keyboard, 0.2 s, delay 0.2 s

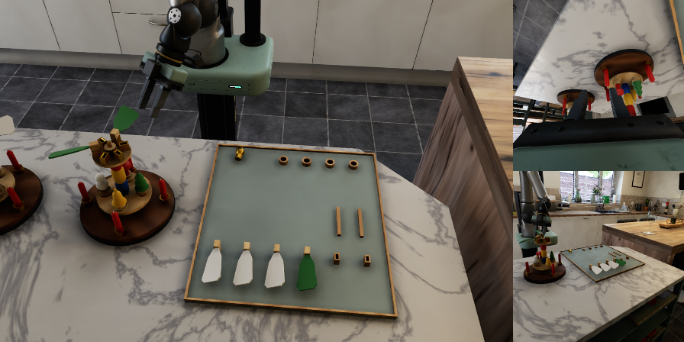R -255 674 859, -43 80 -42, 71 1 -70, 37. Base. Camera 1699, 0 72 70, 100 0 0

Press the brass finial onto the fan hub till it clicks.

> d43 f18 w1 k1 q6 j1
